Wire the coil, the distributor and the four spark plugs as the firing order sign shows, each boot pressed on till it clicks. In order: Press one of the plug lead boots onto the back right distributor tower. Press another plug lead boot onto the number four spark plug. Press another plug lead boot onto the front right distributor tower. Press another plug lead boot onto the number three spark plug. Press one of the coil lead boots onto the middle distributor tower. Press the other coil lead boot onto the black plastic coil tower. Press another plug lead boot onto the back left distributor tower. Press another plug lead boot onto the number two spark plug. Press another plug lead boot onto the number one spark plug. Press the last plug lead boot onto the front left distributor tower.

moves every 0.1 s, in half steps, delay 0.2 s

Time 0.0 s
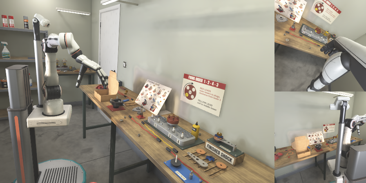C516 R439573517500600501597500525136t521485675i530648677m506649678r482650673l460647646e346521585

hold
Ri499500500m500498500
Ri497500500m500473498r500485502l500497502
Ri494500500m501437479r501441491l502469509
Ri493500499m502423446r502416458l509424494
Rm503444439r503429424l511414454
Rm502477456r501467433l506445432
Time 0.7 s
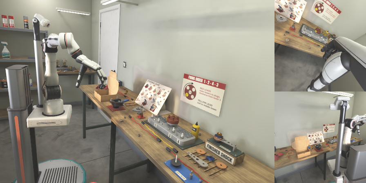C516 R439573517500600501597500525110t521484675i524647677m507585655r483589661l464610655e346521585

Rm501495483r501494465l502484452
Rm500498491l499502479
R500500502i499501500m500500494r501501498l501501494
R502502504500502502500t500506501i499496500l501501495
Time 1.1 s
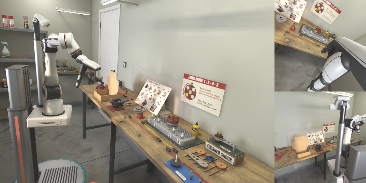C516 R439573517500600501597500525097t521484675i522643678m509562610r485557595l469554590e346521585

R507506509501504506500t500511501i500490500
R514516519503508510500t500513501i500488500
R523524530504514516500t500513500i500489500
R528532537504520520500t500512500i500488500
